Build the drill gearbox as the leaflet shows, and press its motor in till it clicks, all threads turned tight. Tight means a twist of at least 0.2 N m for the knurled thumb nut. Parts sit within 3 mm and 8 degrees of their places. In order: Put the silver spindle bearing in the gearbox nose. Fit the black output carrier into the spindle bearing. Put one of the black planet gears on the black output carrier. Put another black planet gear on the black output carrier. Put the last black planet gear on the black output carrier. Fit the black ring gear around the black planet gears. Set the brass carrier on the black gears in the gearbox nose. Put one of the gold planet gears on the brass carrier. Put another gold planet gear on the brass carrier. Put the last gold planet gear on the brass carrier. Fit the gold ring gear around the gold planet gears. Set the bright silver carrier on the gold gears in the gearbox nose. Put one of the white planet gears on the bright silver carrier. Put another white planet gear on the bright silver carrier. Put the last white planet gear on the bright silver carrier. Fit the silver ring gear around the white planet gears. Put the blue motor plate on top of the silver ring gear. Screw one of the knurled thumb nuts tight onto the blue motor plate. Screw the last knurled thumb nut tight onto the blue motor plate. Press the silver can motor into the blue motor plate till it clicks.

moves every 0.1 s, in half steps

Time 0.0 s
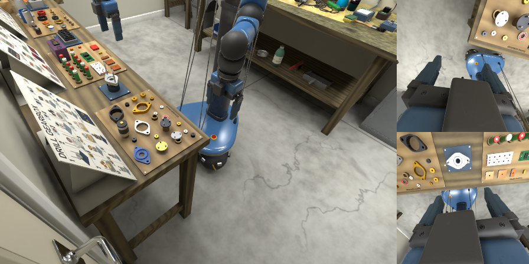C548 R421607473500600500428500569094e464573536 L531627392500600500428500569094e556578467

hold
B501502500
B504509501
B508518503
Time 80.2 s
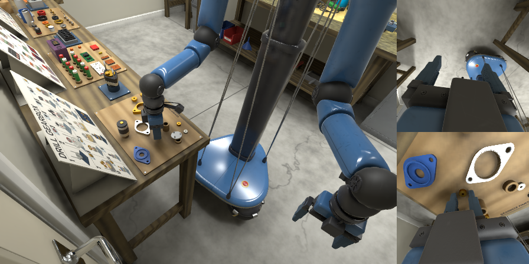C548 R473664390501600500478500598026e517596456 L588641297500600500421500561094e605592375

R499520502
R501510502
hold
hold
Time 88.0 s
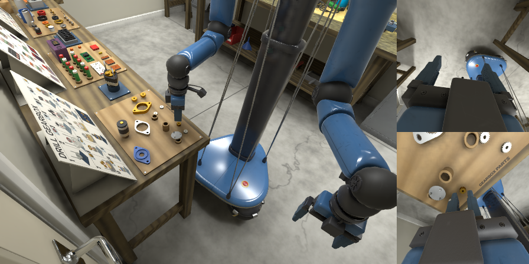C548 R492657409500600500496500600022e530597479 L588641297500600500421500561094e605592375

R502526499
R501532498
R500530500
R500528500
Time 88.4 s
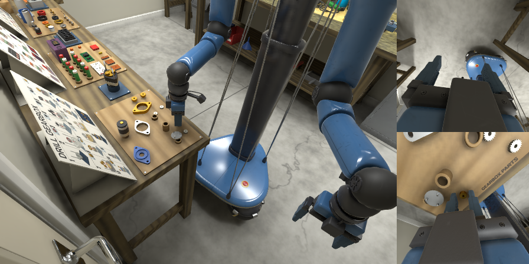C548 R493664408500600500496500600027e530597479 L588641297500600500421500561094e605592375

R500526500
R500516500
hold
hold
R502498501500498500479
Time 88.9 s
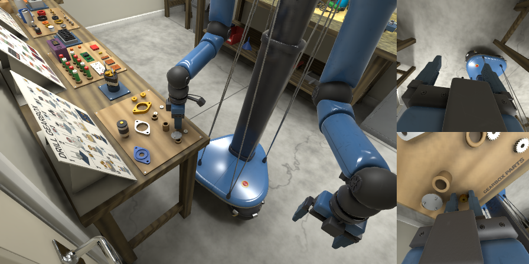C548 R493667408500600500496500600027e530597478 L588641297500600500421500561094e605592375

hold
R499500502
hold
hold
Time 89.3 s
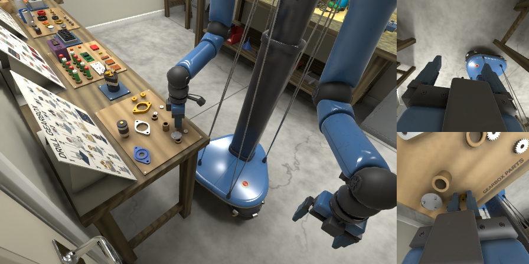C548 R493666408500600500495500600015e530597478 L588641297500600500421500561094e605592375

hold
R500496500
R498478501500502500500
R489460507500504500500
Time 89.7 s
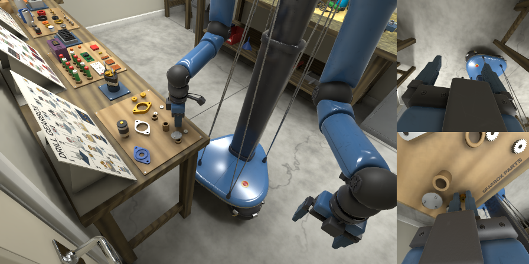C548 R492664409500600500496500600014e530597479 L588641297500600500421500561094e605592375

R463448526500512500500
R433446546500520500500
R415452558500526500500
R407458564502528501500
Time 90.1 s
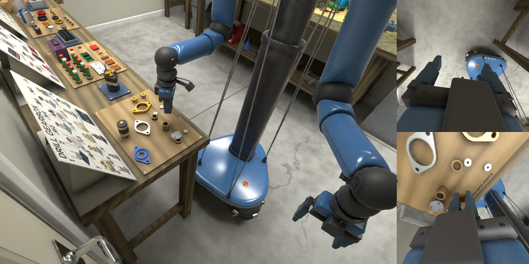C548 R480653417501600499510501600014e532597478 L588641297500600500421500561094e605592375

R405462565501528502500
R405464565501530502500
R405462565502530501500
R407462565502528501500
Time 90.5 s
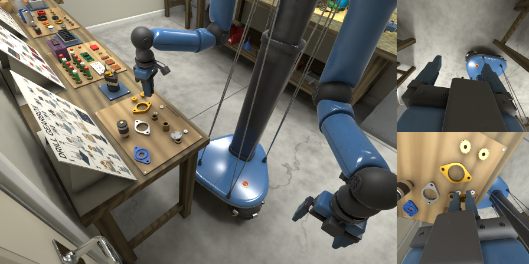C548 R459645432501600499531501595014e527597471 L588641297500600500421500561094e605592375

R405464565502530501500
R404464567502530501500
R404464567502528501500
R405464565502530501500
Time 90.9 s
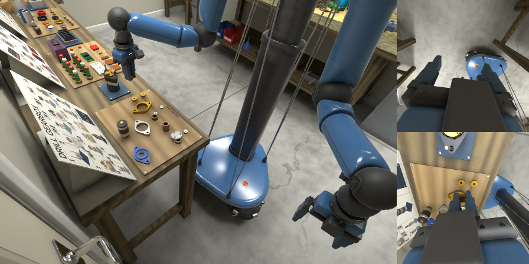C548 R438637446500600499552500586014e513596467 L588641297500600500421500561094e605592375

R405466565502530501500
R405470565500528500500
R410480562499528502500
R420494555501524502500
